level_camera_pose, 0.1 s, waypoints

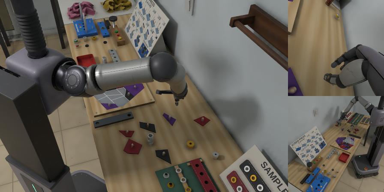R 150 934 962, -1 100 0, 30 0 95, 9, tips 12 24 105, 13 54 105, 6 37 62, -8 34 55. Base. Camera 1002, -1 68 73, 100 1 0
R537733490499600500530500595009t500500500i500500500m500500500r500500500 B500500500

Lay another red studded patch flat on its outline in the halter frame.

R557733480500600500562499579008m500499499
